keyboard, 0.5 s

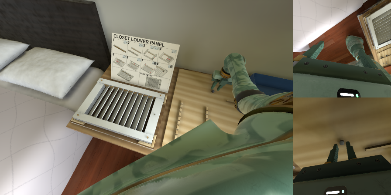R 441 622 493, 1 100 0, 95 -1 -31, 26. L -531 146 48, 0 100 0, 88 0 47, 110. Base. Head -28 56. Camera 1454, 0 83 56, 100 0 0

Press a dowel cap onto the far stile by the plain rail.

R> a1 f22 w1
